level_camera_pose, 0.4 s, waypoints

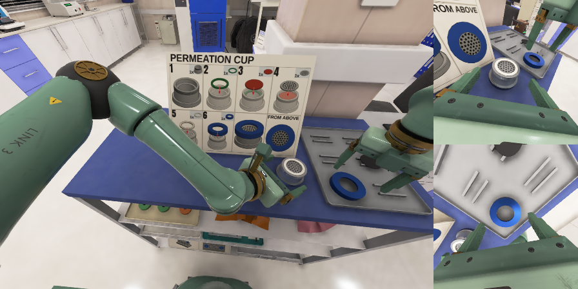R 367 338 204, -1 100 -1, 75 0 -66, 93. L 184 359 224, 81 38 45, 48 -1 -87, 104. Base. Camera 1308, 0 74 67, 100 0 0
R592585301499600499575500434093 L546590306581538545548499413104 B500500500

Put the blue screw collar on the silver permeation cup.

R592588301 L548593308581538545548499413104
